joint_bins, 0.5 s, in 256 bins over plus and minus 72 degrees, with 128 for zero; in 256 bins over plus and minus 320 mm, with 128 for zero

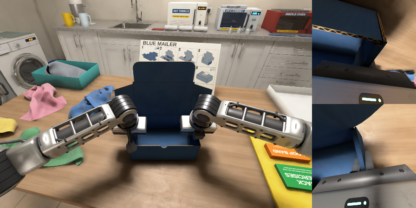R joints 66 35 -79 96 50 -78 -117, 526 -138 828, 39 0 -92, -1 -100 0, 9. L joints 55 24 -64 93 40 -88 -123, 520 88 827, 37 0 -93, 1 100 0, 9. Torso joints 383. Base. Camera 127 -1 1271, 80 0 -59, 0 -100 0

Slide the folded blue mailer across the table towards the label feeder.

128 128 128 127 129 128 127 4 128 127 128 127 128 128 128 0 128 128 128 128
